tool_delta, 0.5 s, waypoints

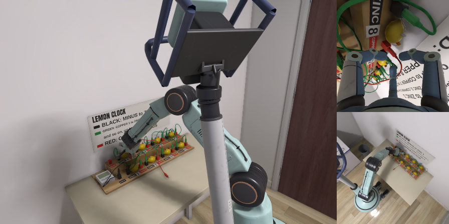R -248 587 1033, -22 61 76, -27 -79 55, 31, tips 0 -23 132, 20 12 132, -22 13 133. Base. Camera 697, -1 34 94, 100 4 0

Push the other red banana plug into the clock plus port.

R457454440528475479497t500501500i500500500m503498500 B500500500
